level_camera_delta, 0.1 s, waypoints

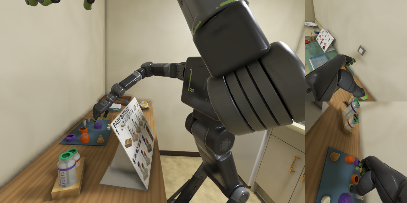R -305 373 828, -32 93 18, -48 1 -88, 33, tips 15 13 124, 15 80 125, 6 43 74, -9 40 66, -22 39 59. L -177 -105 301, -70 58 41, 43 -12 90, 96, tips 15 12 123, 21 -106 124, 4 -106 125, -13 -107 122, -28 -104 102. Base. Camera 1300, 2 26 97, 100 -9 0

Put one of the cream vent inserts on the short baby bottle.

R507508533500511500499t500500500i500500500m500500500r500500499l500500500 L500500499500500500500 B500500500
